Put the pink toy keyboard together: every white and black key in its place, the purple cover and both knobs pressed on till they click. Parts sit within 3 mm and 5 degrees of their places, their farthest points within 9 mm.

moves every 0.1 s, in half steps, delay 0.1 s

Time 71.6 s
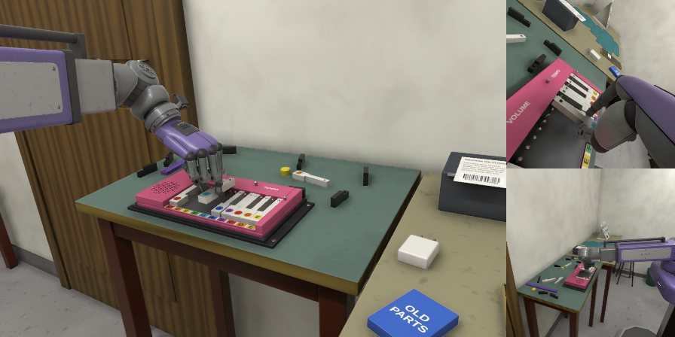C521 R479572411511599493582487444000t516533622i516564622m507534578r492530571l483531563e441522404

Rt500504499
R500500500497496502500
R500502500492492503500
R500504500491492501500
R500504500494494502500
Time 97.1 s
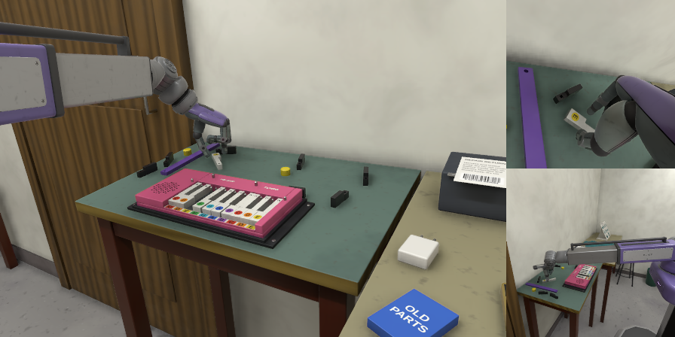C521 R474580486500600500596500526012t515526622i515569623m506536587r491531578l482532570e443526450

R501512497
hold
hold
hold
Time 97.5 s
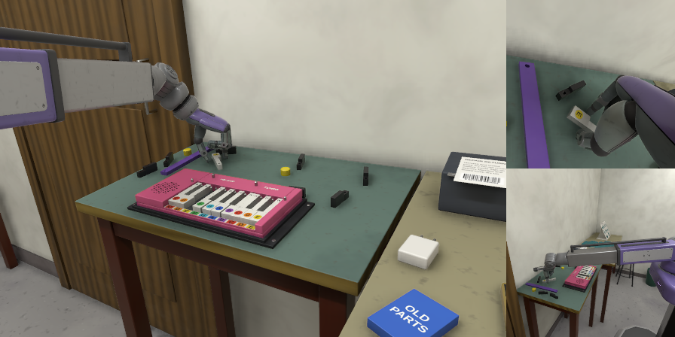C521 R474583485500600500596500526012t515526622i515569623m506536587r491531578l482532570e443529450

hold
hold
R502494499
hold
R501496497
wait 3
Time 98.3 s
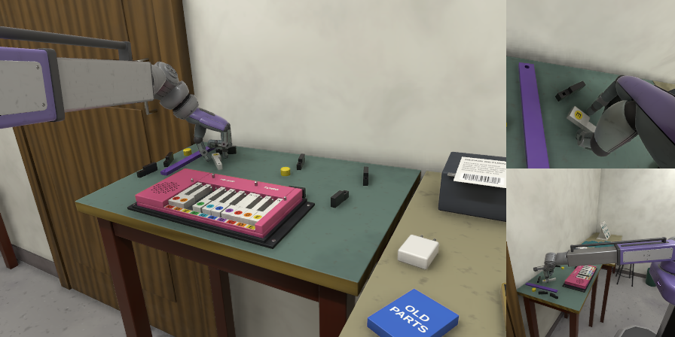C521 R474582485500600500596500526012t515526622i515569623m506536587r491531578l482532570e443528450

Rt500504500i501494500
Rt500506499i501493499
hold
Rt500505500i500496500
Rt500499500i499504501
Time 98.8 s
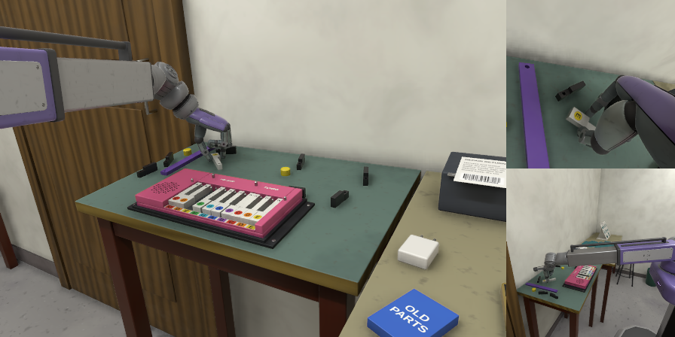C521 R474583486500600500596500526004t515531622i516563622m506536587r491531578l482532570e443528450

Rt500503499i501500500m500499499r500500498l501500499
Ri500499500m500498496r501499496l501499497
Rt500506498i500495499l501499496
Rt500505499m500498496r500499496l501499496
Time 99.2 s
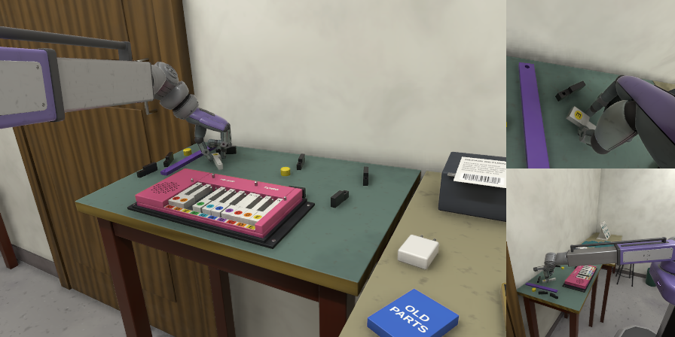C521 R474583485500600500596500526003t515532621i516564623m506535584r491531576l482531568e443528450

Rm500499496r500499496l501500497
Rm500499496r500499496
R501496497r500499496l501500498
R501488497m500500497r500500497
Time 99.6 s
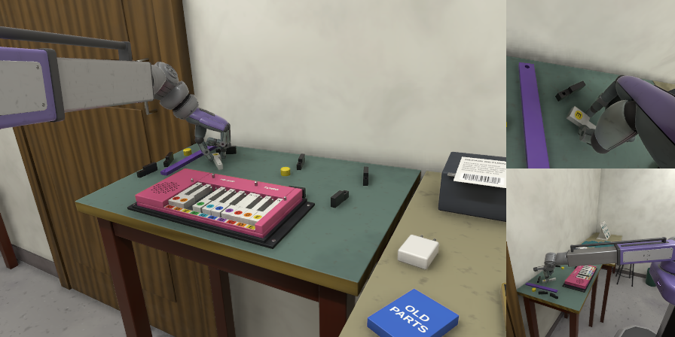C521 R474583485500600500596500526001t515533621i516564622m506534580r492529572l483531564e443528450

R500476496500498500500r500500497
R501452487500488500500
R500432474500476500500
R499428451501458502500
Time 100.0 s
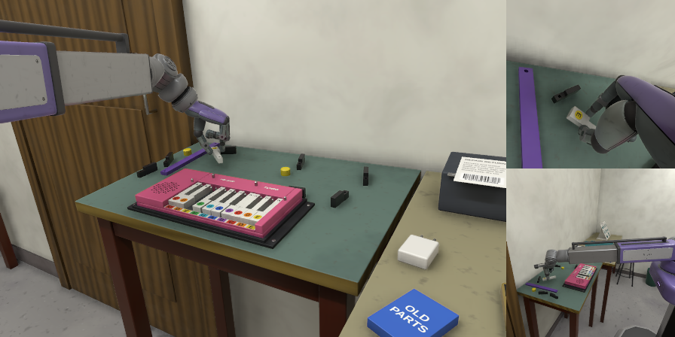C521 R474576484500600500595500532001t515533622i516564622m507534578r492529571l483531563e443524449

R499440432501440502500
R499462420500428500500
R498484418500422500500
R498494416500420500500
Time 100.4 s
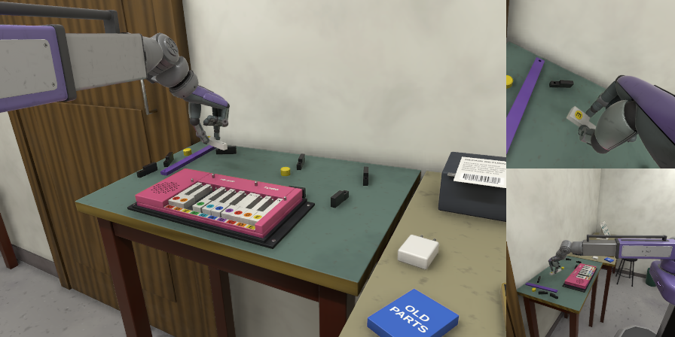C521 R474566471500600499573501568001t515533622i516564622m507534578r492529570l483531563e447514429

R499498413501420502500
R500498415501422502500
R498498416501422502500
R498500416498420501500
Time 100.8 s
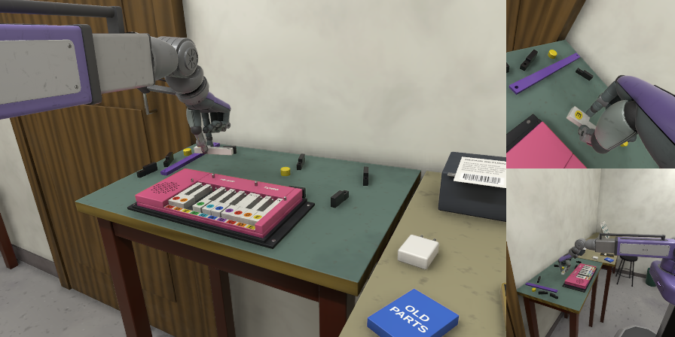C521 R474566454500600500526500596001t515533622i516564622m507534578r492529570l483531563e457514406

R498500416498420501500
R498500416498420501500
R498500416499420503500
R497502414498418504500
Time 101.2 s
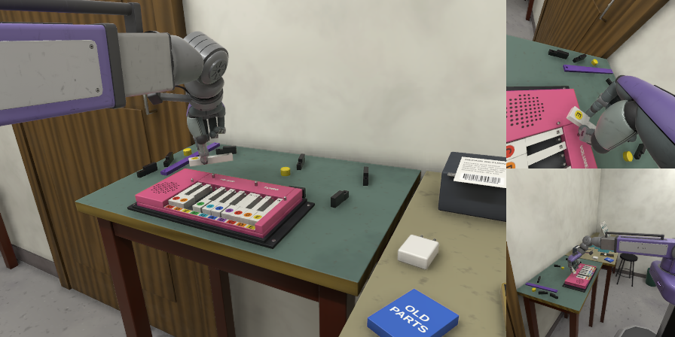C521 R473566437502600500472501596001t515533622i516564622m507534578r492529570l483531563e468513392

R497504417497420502500
R497518421498426501500
R498528430497436502500
R499528451497454502500
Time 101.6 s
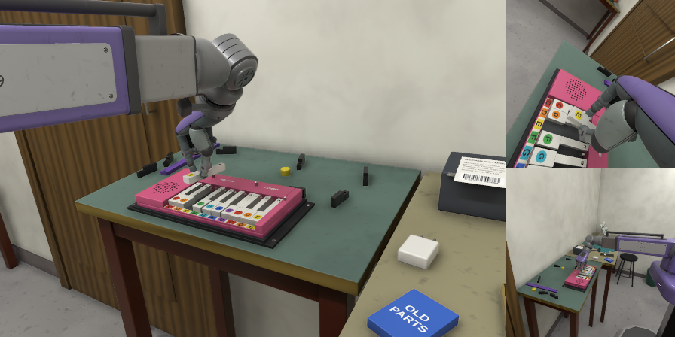C521 R473568421501600501427500568001t515533622i516564622m507534578r492529570l483531563e478515386

R501520471496474500500
R501512487496488500500
R500504496498496501500
hold
